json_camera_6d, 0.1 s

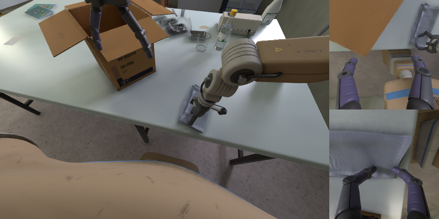R 117 33 526, -15 44 89, -40 79 -46, 35, tips 0 -26 146, 0 25 146. L -112 -163 317, 0 50 87, 97 21 -12, 126, tips 0 75 146, 0 -74 147. Head 14 60. Camera 1256, 0 -50 -87
{"right": {"position": [0.117, 0.033, 0.526], "rotation": [0.906, 0.420, -0.056, -0.396, 0.794, -0.461], "gripper": 0.035, "thumb": [0.000, -0.026, 0.146], "index": [0.000, 0.025, 0.146]}, "left": {"position": [-0.112, -0.163, 0.317], "rotation": [0.241, -0.841, 0.485, 0.970, 0.209, -0.121], "gripper": 0.126, "thumb": [0.000, 0.075, 0.146], "index": [0.000, -0.074, 0.147]}, "head": [0.244, 1.045]}

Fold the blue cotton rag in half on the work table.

{"right": {"position": [0.117, 0.037, 0.531], "rotation": [0.906, 0.420, -0.055, -0.396, 0.795, -0.460], "gripper": 0.036, "thumb": [0.000, -0.027, 0.146], "index": [0.000, 0.026, 0.146]}, "left": {"position": [-0.112, -0.163, 0.317], "rotation": [0.241, -0.841, 0.484, 0.970, 0.209, -0.121], "gripper": 0.126, "thumb": [0.000, 0.075, 0.146], "index": [0.000, -0.074, 0.147]}, "head": [0.244, 1.045]}
